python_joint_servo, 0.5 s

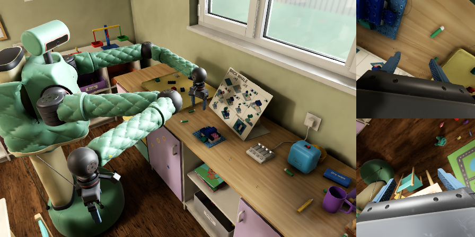R joints 94 13 78 123 81 97 43, 259 -764 959, 0 0 -100, 0 -100 0, 110. L joints 91 17 -92 84 90 -88 -79, 841 -82 838, 1 0 -100, -56 83 0, 75. Torso joints 511. Camera 420 -1373 1712, 18 79 -58, 97 -24 -3
right.servo_j([1.643, 0.226, 1.363, 2.155, 1.411, 1.697, 0.744])
right.gripper.move(0.110)
left.servo_j([1.586, 0.296, -1.602, 1.463, 1.573, -1.539, -1.380])
left.gripper.move(0.075)
torso.move(0.511)

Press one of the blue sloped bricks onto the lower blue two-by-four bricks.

right.servo_j([1.643, 0.227, 1.362, 2.153, 1.411, 1.697, 0.745])
left.servo_j([1.593, 0.507, -1.606, 1.608, 1.586, -1.540, -1.296])
torso.move(0.510)
